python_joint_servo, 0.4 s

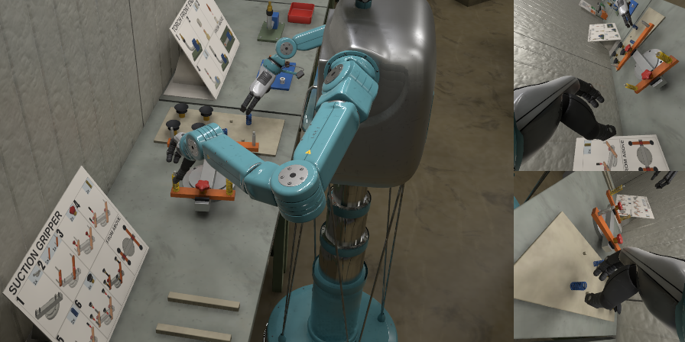R joints -18 54 -10 106 74 -35 -77, 349 -337 923, 40 -13 -91, 33 94 1, 39, tips 15 20 125, 24 74 126, 6 74 125. L joints 43 77 -56 123 76 -33 -32, 429 261 1122, 42 2 -91, -36 92 -15, 52, tips 16 -13 125, 24 -80 125, 6 -80 125. Torso joints 483. Base. Camera 20 1511 2167, 13 -77 -63, -99 -17 1
right.servo_j([-0.307, 0.951, -0.176, 1.853, 1.294, -0.606, -1.335])
right.gripper.move(0.039)
right.move_thumb(0.015, 0.020, 0.125)
right.move_index(0.024, 0.074, 0.126)
right.move_middle(0.006, 0.074, 0.125)
left.servo_j([0.749, 1.345, -0.972, 2.145, 1.319, -0.582, -0.567])
left.gripper.move(0.052)
left.move_thumb(0.016, -0.013, 0.125)
left.move_index(0.024, -0.080, 0.125)
left.move_middle(0.006, -0.080, 0.125)
torso.move(0.483)
base.move(0.000, 0.000, 0.000)

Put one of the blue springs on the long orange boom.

right.servo_j([-0.240, 0.886, -0.242, 1.741, 1.313, -0.585, -1.436])
right.move_index(0.023, 0.074, 0.126)
left.servo_j([0.749, 1.346, -0.972, 2.147, 1.319, -0.581, -0.566])
left.move_thumb(0.015, -0.014, 0.125)
left.move_index(0.024, -0.081, 0.125)
